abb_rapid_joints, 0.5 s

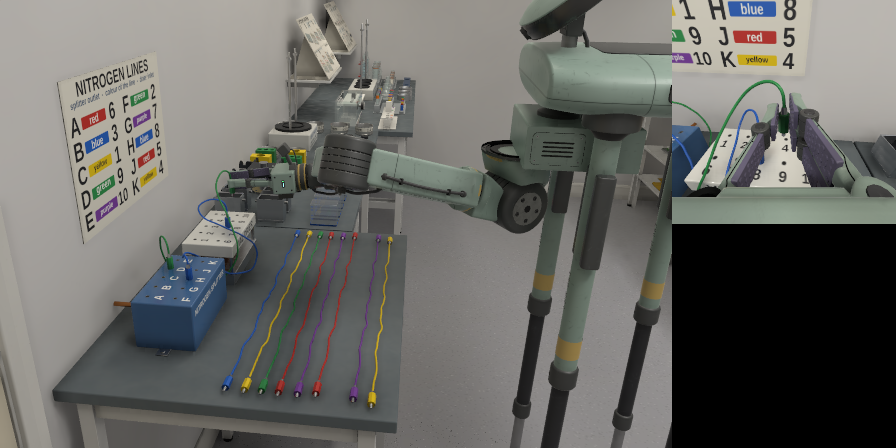R joints -31 109 105 121 -14 -88 67, 843 -164 965, 99 9 -10, 9 -100 1, 12. Torso joints 596. Base. Camera 417 1201 1443, 12 -91 -38, -99 -14 1
MoveAbsJ [-30.7,108.6,105.5,120.6,-14.4,-88.3,67.1], vmax, fine, tool0;
g_MoveTo 12.1;
Set_torso [596.0];
Set_base [0.0,0.0,0.0];

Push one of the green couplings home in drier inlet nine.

MoveAbsJ [-30.3,103.3,113.8,120.0,-1.7,-86.3,62.9], vmax, fine, tool0;
g_MoveTo 0.2;
Set_base [0.0,-0.3,0.0];
